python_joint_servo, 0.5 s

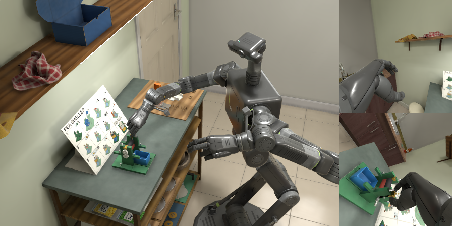R joints 47 41 -47 104 -130 53 158, 550 -138 153, 49 -7 -87, 44 88 18, 7, tips 15 30 124, 15 61 126, 7 44 68, -10 41 61, -21 40 55. L joints 84 118 -48 123 -70 41 -141, 334 420 508, 61 -45 -65, -80 -35 -50, 61, tips 15 -8 124, 24 -85 125, 6 -85 125, -10 -40 66, -21 -39 59. Torso joints 367. Base. Camera 557 1368 1382, -11 -80 -59, -99 16 -3
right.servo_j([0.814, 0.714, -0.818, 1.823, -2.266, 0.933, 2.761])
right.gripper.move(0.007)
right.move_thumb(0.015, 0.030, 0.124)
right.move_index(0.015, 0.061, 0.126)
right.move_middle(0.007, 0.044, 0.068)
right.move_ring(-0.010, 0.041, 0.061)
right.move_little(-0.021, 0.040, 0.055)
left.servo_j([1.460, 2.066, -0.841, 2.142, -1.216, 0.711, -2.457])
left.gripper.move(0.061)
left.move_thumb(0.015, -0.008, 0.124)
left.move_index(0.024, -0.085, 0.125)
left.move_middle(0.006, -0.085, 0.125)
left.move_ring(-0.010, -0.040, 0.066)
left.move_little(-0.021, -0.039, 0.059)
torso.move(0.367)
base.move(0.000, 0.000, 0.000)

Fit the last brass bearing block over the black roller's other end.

right.servo_j([0.901, 0.654, -0.876, 1.779, -2.290, 1.091, 2.758])
right.gripper.move(0.000)
right.move_thumb(0.015, 0.034, 0.123)
right.move_index(0.016, 0.057, 0.125)
right.move_ring(-0.010, 0.040, 0.061)
left.gripper.move(0.062)
left.move_little(-0.021, -0.039, 0.060)
